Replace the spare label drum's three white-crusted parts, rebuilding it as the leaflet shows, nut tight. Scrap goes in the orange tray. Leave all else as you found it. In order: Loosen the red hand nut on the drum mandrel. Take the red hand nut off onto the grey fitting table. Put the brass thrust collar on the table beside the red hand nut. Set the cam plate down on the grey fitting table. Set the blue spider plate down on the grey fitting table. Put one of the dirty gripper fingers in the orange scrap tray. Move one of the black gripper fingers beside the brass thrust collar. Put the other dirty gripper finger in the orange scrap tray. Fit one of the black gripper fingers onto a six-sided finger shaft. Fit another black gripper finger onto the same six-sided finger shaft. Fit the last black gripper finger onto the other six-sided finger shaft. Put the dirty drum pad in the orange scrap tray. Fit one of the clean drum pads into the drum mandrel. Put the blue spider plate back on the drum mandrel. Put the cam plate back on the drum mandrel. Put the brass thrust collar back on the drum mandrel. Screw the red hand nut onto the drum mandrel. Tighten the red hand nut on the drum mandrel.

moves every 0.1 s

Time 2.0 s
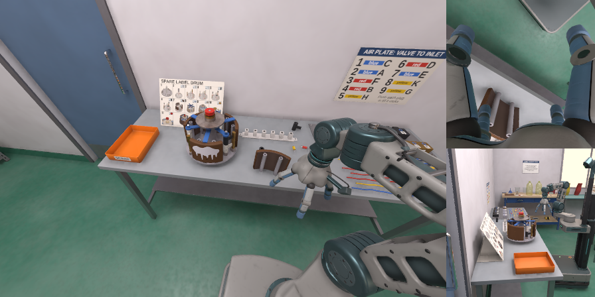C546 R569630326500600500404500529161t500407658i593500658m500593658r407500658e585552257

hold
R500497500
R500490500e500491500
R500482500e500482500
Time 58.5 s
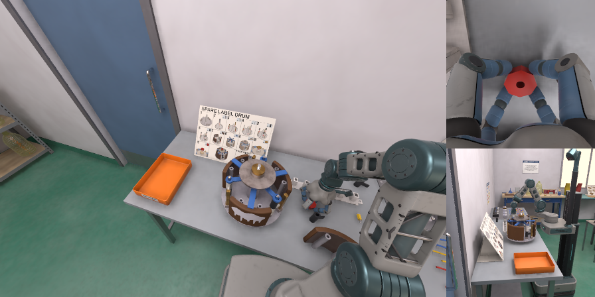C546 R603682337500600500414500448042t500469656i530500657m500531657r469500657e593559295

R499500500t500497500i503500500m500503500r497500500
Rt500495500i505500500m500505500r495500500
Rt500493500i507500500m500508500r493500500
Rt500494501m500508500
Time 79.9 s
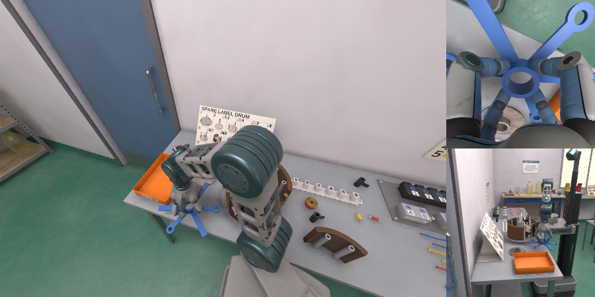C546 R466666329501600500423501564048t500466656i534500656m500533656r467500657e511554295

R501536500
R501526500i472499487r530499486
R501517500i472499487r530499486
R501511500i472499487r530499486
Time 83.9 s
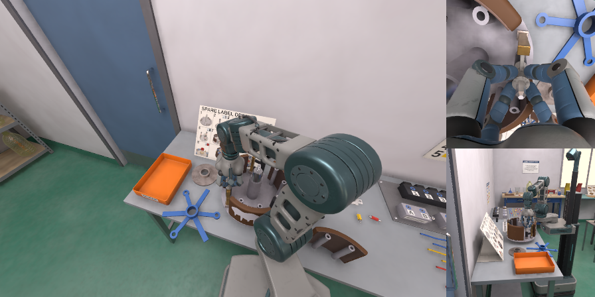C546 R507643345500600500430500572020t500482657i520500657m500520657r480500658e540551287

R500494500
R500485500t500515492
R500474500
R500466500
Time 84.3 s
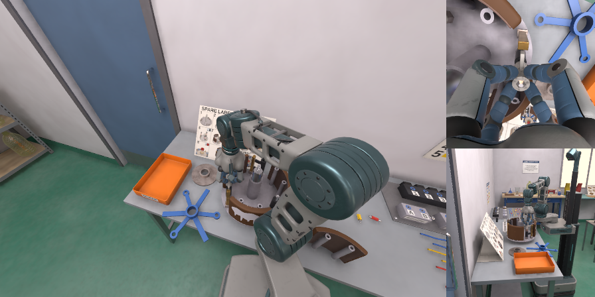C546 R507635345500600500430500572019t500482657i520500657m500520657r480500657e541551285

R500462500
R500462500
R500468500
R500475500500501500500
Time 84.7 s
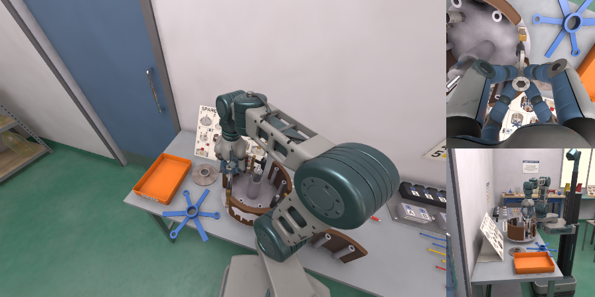C546 R507621345500600500430500572019t500482657i520500657m500520657r480500657e543551282

R498480501500505500500
R495483502500509500500
R487486504500513500500
R480490506499516500500
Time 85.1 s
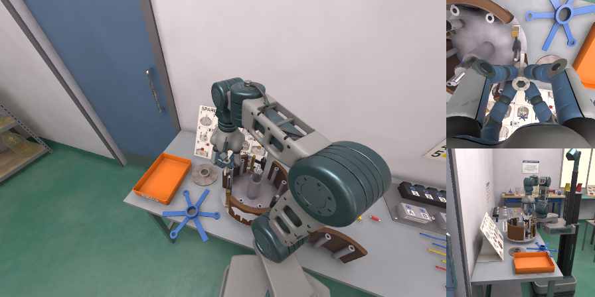C546 R504614346500600501440499580019t500482657i520500657m500520657r480500657e540551283

R474496508499518500500
R470501510500519500500
R466506511501518500500
R464511512501518500500
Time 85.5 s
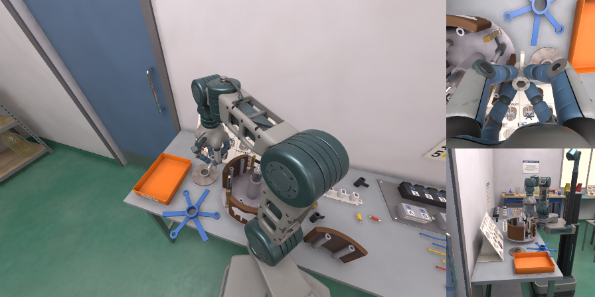C546 R490615351500600500467500594019t500482657i520500657m500520657r480500657e531551290

R462515513500518500500
R461518513500518500500
R460521513501518500500
R459523513501518501500
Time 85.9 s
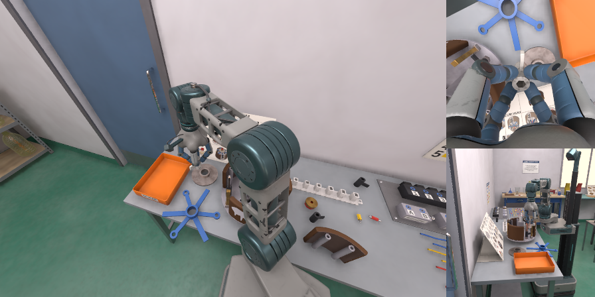C546 R473623356501600499494501600019t500482657i520500657m500520657r480500657e517553298

R459525513501518501500
R459527513501518501500
R459528513501518501500
R459530513501518501500
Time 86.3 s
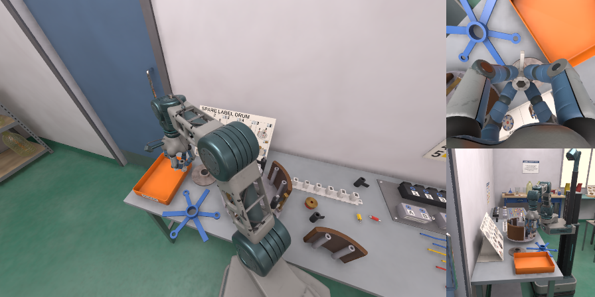C546 R455635362501600499522500598019t500482657i520500657m500520657r480500657e503560307

R461532513501518500500
R462533513501518500500
R464534512501518501500
R467536511501518501500
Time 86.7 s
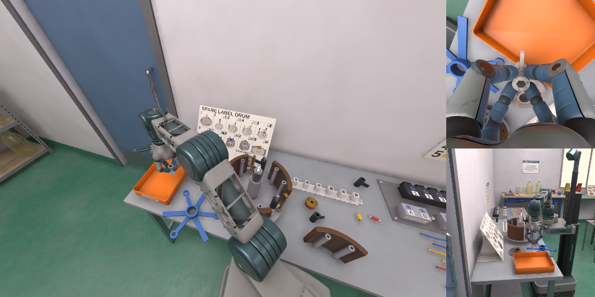C546 R439649368501600499548500588019t500482657i520500657m500520657r480500657e488572315

R471537510501518501500
R475537509501518501500
R483533506501515501500
R490527504501512501500t500514493r522500487
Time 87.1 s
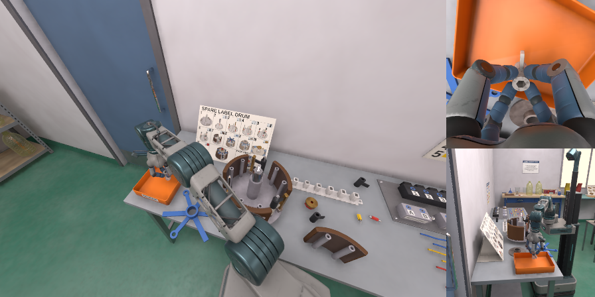C546 R430665371501600500568500574019t500482657i520500657m500520657r480500657e479586319

R495519502501508501500
R498513501500504501500
R501510501
R501509501t500512495i481500490m500481490r519500490
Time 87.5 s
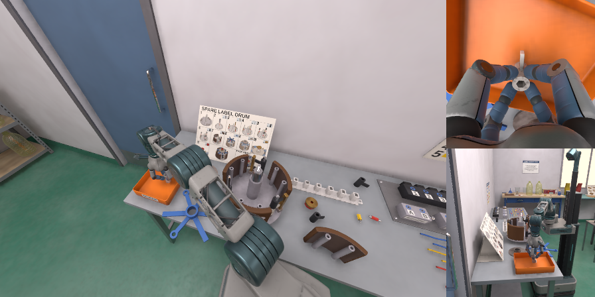C546 R429671371500600499572500570019t500482657i520500657m500520657r480500657e478589321

R500506500t500505498i492500496m500492496r508500496
Rt500499500i501500500m500501500r499500500
Rt500497500i503500500m500503500r497500500
Rt500496500i504500500m500504500r496500500
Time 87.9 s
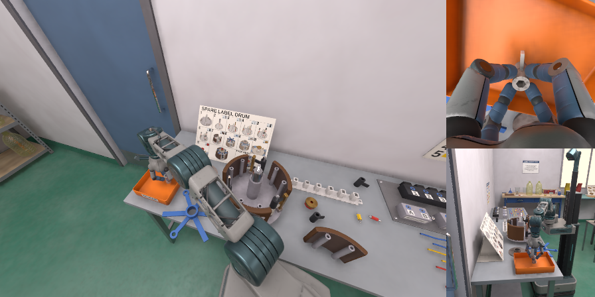C546 R429672371500600500572500570024t500479658i522500658m500523658r478500658e477590321

Rt500490500i509500500m500509500r491500500
R501500500
Rt500494500i505500500m500505500r495500500
Ri501500500m500501500
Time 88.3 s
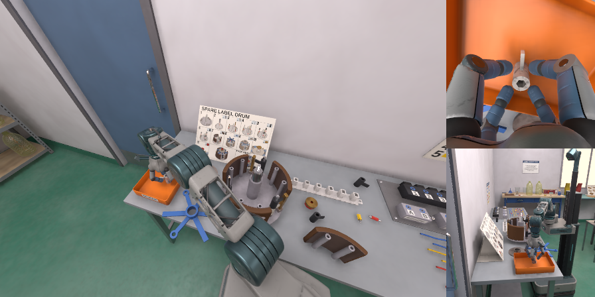C546 R429672371500600500572500570041t500470658i530500658m500530658r470500658e478590321

R500494500
R500487500
R500482500
R500482500
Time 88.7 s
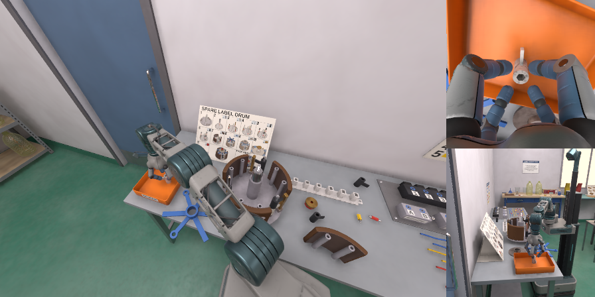C546 R429666371500600500572500570040t500470658i529500658m500530658r470500658e478588320

R500489500
R500496500
hold
hold
R501499500
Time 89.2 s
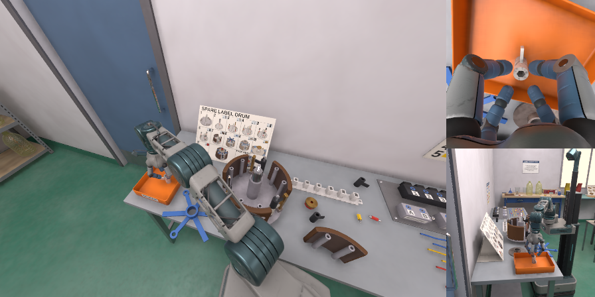C546 R429664371500600500572500570040t500470658i529500658m500530658r470500658e478587320

R503497501500499500500
R507493503
R513487505500498500500
R520482507500497500500e517486504
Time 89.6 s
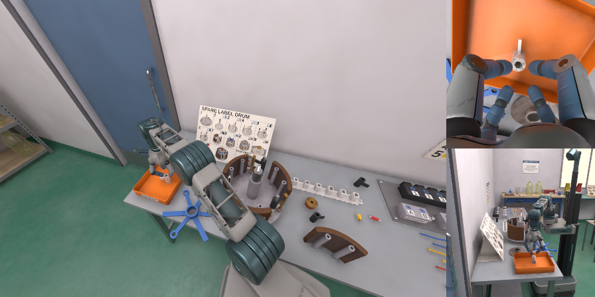C546 R433660373500600500570500572040t500470658i529500658m500530658r470500658e481585320

R526476508500496500500e524482505
R533471509500496500500e530479505
R540468507500495500500e535476504
R547465505500494500500e542474501
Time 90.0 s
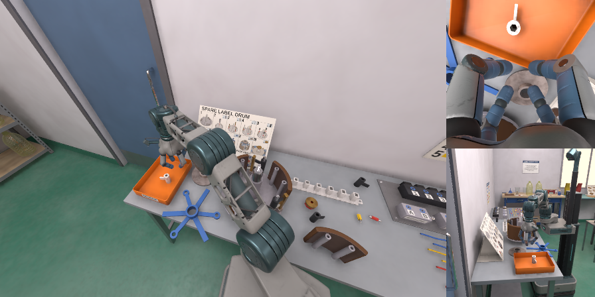C546 R448648376500600501565500576040t500470658i529500658m500530658r470500658e493575322

R553463502499494500500e547474498
R559462497499493499500e552474494
R565462492499492499500e557474488
R569462486499492500500e562475482
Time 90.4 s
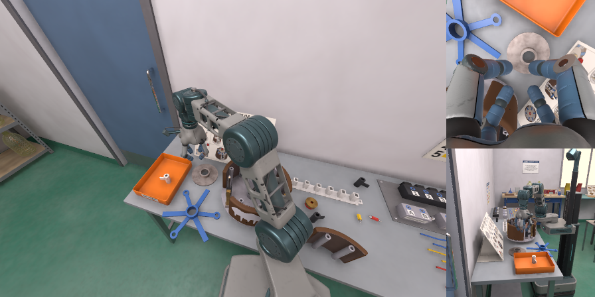C546 R474632374500600501556499583040t500470658i529500658m500530658r470500658e516563318

R572464480499493500500e564477476
R573467474499492499500e564480471
R572470468499492499500e564483466
R571473464499492500500e562486461
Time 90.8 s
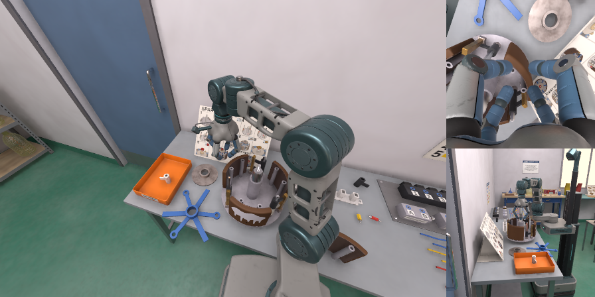C546 R505618362500600501546499589040t500470658i529500658m500530658r470500658e544554305

R568477460498492500500e559490458
R563482457498493499500e554493456
R558486456499493499500e549496456
R551489457499494499500e544498456
